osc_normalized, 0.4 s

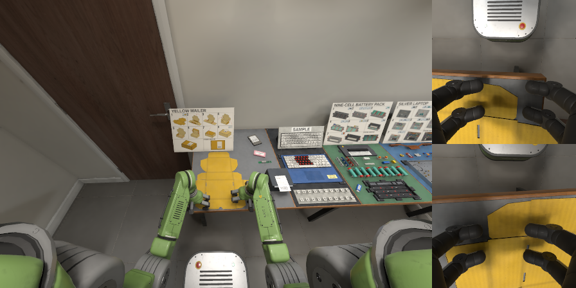R 410 -146 7, 10 14 -99, -2 99 14, 48, tips 18 -32 131, 18 32 130, -18 32 130, -18 -32 130. L 372 92 6, -10 -14 -98, -2 99 -14, 48, tips 18 32 131, 18 -32 131, -18 -32 131, -18 32 131. Base. Camera 110 -1 811, 66 -1 -75, -1 -100 0

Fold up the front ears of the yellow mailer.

[-0.001, 0.017, -0.026, 0.000, -0.005, 0.001, 0.24, 0.000, 0.000, 0.000, 0.000, 0.000, 0.000, 0.000, 0.000, 0.000, 0.000, 0.000, 0.000, -0.002, -0.018, -0.024, 0.001, 0.004, 0.006, 0.24, 0.000, 0.000, 0.000, 0.000, 0.000, 0.000, 0.000, 0.000, 0.000, 0.000, 0.000, 0.000, 0.000, 0.000, 0.000]
